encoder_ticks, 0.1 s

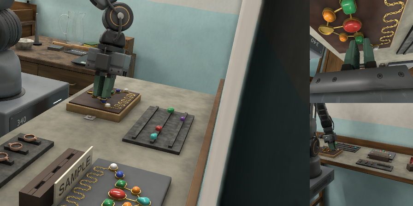R joints -13 6 134 -22 46 -62, 364 20 890, -1 -27 -96, 100 1 -1, 12. Torso joints 432. Camera 665 -718 1166, -20 92 -34, 96 26 14
1898,2113,3572,1803,2576,1346,12,432

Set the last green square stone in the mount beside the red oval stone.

1899,2132,3575,1796,2555,1356,0,432
